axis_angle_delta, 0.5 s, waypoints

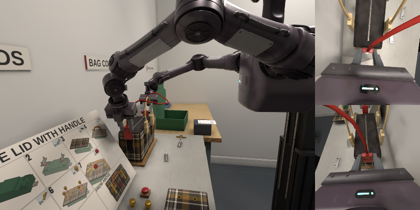R 605 -188 174, 0 81 -59, 100 1 1, 33. L 604 116 177, 0 -43 -90, -100 0 0, 31. Base. Camera 343 735 410, 20 -96 -21, -98 -20 -3

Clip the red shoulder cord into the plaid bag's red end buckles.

right position: 0.0 0.1 0.0; rotation: -0.41 -0.91 -0.06 0.5; gripper: 4.6
left position: 0.0 0.1 0.0; rotation: 0.94 0.33 0.01 1.0; gripper: 4.6
base: -0.1 0.0 0.0
